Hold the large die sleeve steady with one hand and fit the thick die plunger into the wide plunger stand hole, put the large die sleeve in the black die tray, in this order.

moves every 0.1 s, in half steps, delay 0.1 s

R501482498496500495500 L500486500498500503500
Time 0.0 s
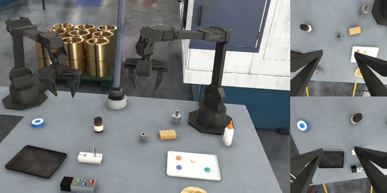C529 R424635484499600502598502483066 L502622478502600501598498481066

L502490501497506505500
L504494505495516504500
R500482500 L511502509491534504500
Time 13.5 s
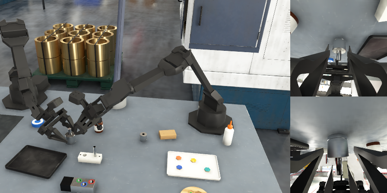C529 R432679481580555475529502596063 L435671479443579521458494409036

hold
R511486490495498497500
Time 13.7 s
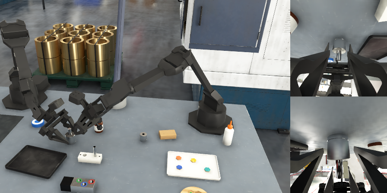C529 R433679480580555475529501596063 L435671479443579521458494409036

R510484492495498497460
R510484492495498497460
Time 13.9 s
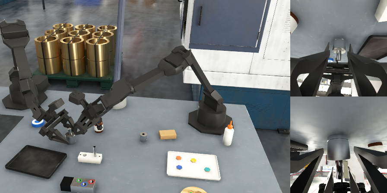C529 R433680480580555475529501596058 L435671479443579521458494409036

R510482492495498497460
R510482492495498497460
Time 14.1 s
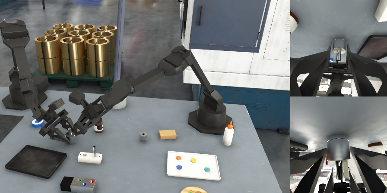C529 R433680480580555475529501596044 L435671479443579521458494409036

R510482492495498497460
hold
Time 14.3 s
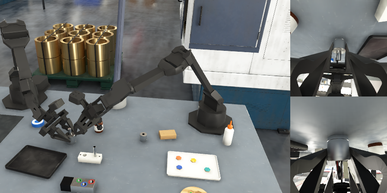C529 R433680480580555475529502596039 L435671479443579521458494409036

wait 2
L491456492
L484458495
L470464499
L455470506494500510497
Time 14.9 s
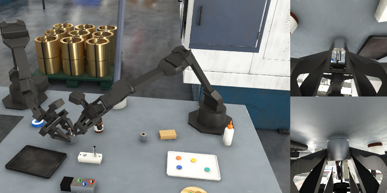C529 R433680480580555475529502596039 L435671479443579521458494409036

L445482514
L442490524496502507496
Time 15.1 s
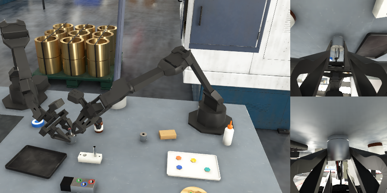C529 R433680480580555475528502596039 L433670478442579520459493409035

L446488524496502507500
L454486519
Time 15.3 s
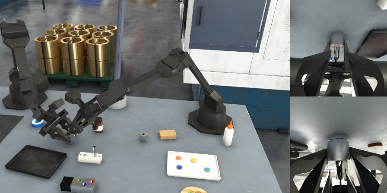C529 R433680480580555475528502596039 L430671480442579520459492409031

L465482512
L473480507497500505469
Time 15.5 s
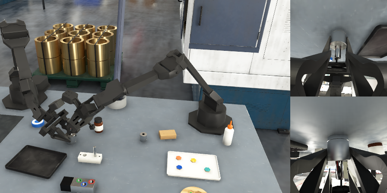C529 R433680480580555475528502596039 L427672481442579520458492410031

hold
L484474504499500506500
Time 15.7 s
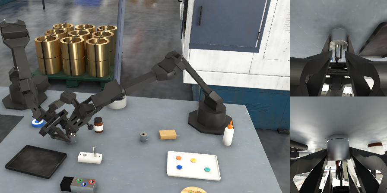C529 R433680480580555475528502596039 L425673482442579519458491410022

L486472501
hold
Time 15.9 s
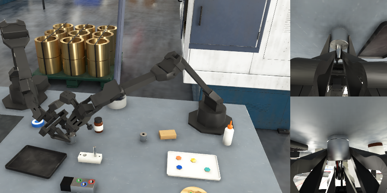C529 R433680480579555475529502596039 L425673482442579519458491410012

hold
L486466501
L486458501
L486444501498500508500
L486428501
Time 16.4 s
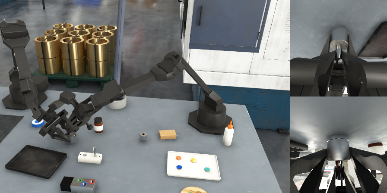C529 R433680480579555475529502596039 L425673482442579519458492410012

L486414501497500510500
L486400501496500511500
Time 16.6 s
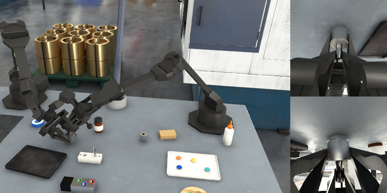C529 R433680480579555475529502596039 L425672482443580520458492410012

L486388501
L487376502494498515500
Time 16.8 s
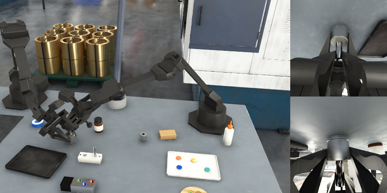C529 R433680480579555475528502596039 L425671482444580520458493410012

L492374498494496515500
L500384493494492515500
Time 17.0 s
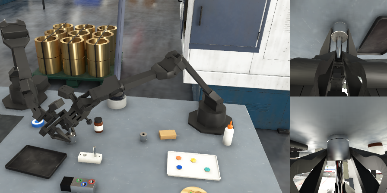C529 R433680480579555475528502596039 L425666482443580519459492409012

L511408481497482512500
L522430471500470512500
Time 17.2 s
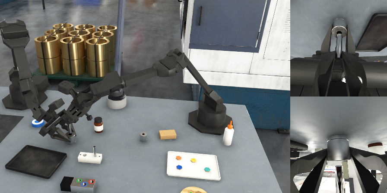C529 R433680480579555475528502596039 L425662482442580517461491409012

L530450462501460510500
L532456454500454512500
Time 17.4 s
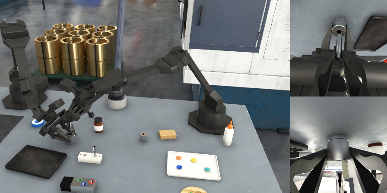C529 R433680480579555475528502596039 L427660481441579514468492406012

L527452454499452513500
L522446459498452515500
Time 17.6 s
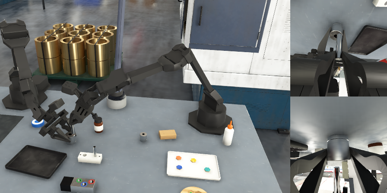C529 R433680480579555475528502596039 L430661477439579507480493402012

L516444465498452515500
L512444468497452517500
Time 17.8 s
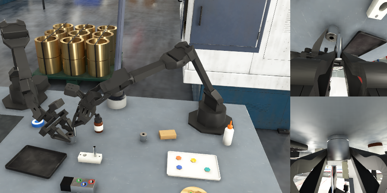C529 R433680480580555475528502596039 L432661474438578499494494400012

L512444472497454517500
L509444477497454517500
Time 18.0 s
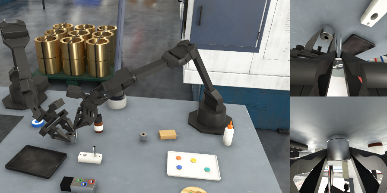C529 R433680480580555475528502596039 L434661470438577489512495401012

L509444480495456516500
L508444479495456516500
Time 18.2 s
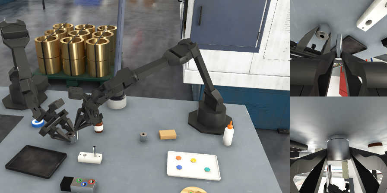C529 R433680480580555475528502596039 L435661469438577483523496403012

L508444479493458517500
L508444479493458517500
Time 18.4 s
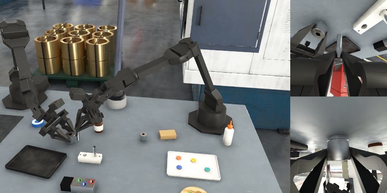C529 R433680480580555475528502596039 L436660467440576475536497407012

L508444479491458515500
L508444479491458515500
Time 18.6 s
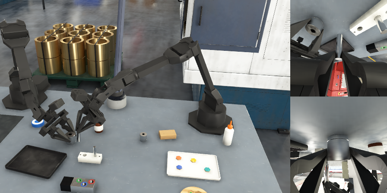C529 R433680480580555475528502596039 L438660464443574465551498414012

L510444478492456514500
L512446477492456514500
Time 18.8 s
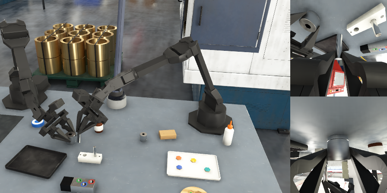C529 R433680480580555475528502596039 L439659462446573457562499422012

L513446475492456514500
L510446476489456514500
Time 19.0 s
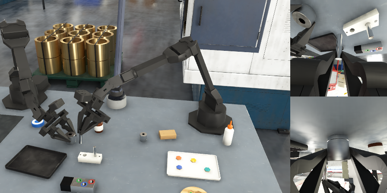C529 R433680480580555475528502596039 L441659461451572451570499428012

L508450475489456514500
L507460476490456513500
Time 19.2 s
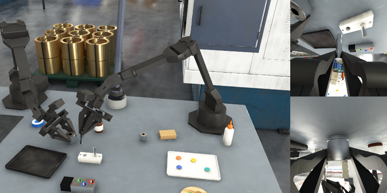C529 R433680480580555475528502596039 L443656458457569442581501441012

L505476480493458512500
L505486480494462510500
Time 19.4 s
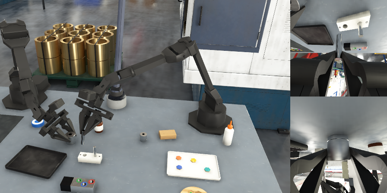C529 R433680480580555475528502596039 L444656456462568438586501449012

L500494484495472509500
L496498491495482509500
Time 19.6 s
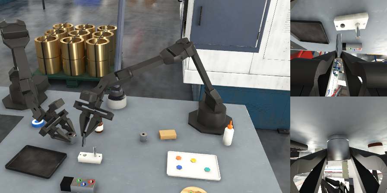C529 R433680480580555475528502596039 L445657455468567433591502459012

L490498497
L487492502
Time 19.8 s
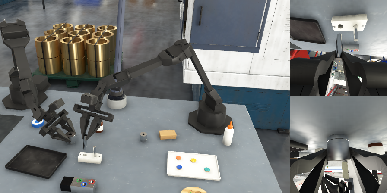C529 R433680480580555475528502596039 L446660453471567431593503463012

L486486504
L488482505497502505500
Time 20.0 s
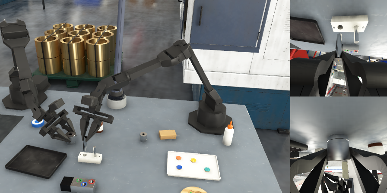C529 R433680480580555475528502596039 L446661453471566431593503464012

hold
hold
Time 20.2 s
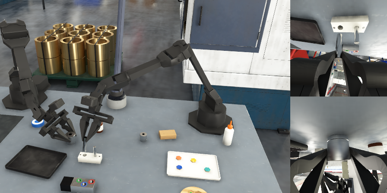C529 R433680480580555475528502596039 L446661453471566431593503464012

hold
L488478505498502503500
L487478506
L484480507496502502500
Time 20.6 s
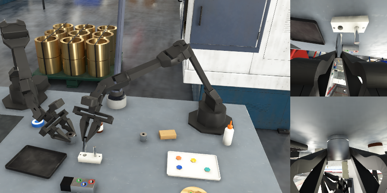C529 R433680480580555475528502596039 L446661453472567431593503464012

L482482508496502502500
L481488509
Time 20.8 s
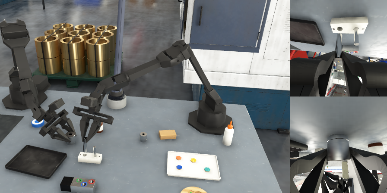C529 R433680480580555475528502596039 L446662454472567431593502465012

L483492509
L485490505
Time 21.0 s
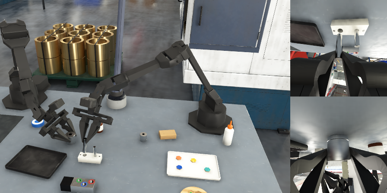C529 R433680480580555475528502596039 L445663454473567431593501464012

L486488504497502505500
hold
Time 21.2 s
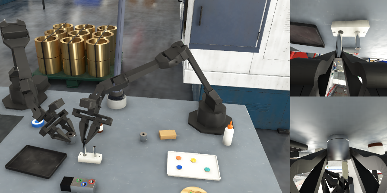C529 R433680480580555475528502596039 L445664454473567431593501464012

hold
hold
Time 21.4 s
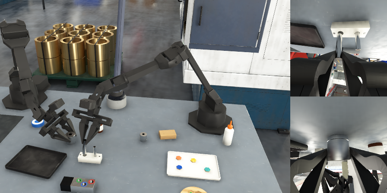C529 R433680480580555475528502596039 L445665454473567431593500464012

hold
L490476501499502506500
L491474499
L493470496499502509500
